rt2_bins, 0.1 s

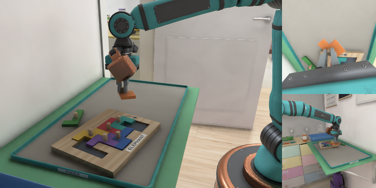R 718 102 94, 1 5 -100, -99 14 -1, 12. Camera 579 888 416, 8 -91 -40, -100 -9 0

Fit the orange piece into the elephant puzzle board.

0 124 139 128 129 127 143 255
